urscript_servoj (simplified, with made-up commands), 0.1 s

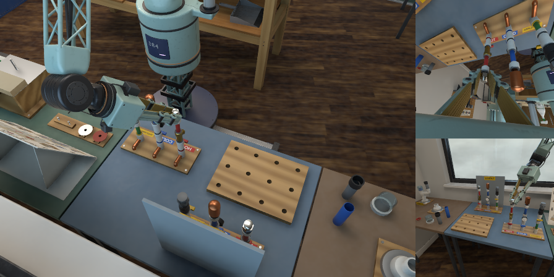R joints -18 47 89 32 79 -149, 644 384 249, -61 35 -71, -50 -87 0, 25. Torso joints 162. Base. Camera 1170 773 977, -54 -27 -80, -42 91 -2
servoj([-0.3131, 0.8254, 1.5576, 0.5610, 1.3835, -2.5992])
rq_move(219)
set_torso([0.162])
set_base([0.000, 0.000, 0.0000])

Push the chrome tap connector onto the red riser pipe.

servoj([-0.3151, 0.8256, 1.5594, 0.5554, 1.3769, -2.5940])
rq_move(255)
set_base([0.000, 0.000, 0.0001])
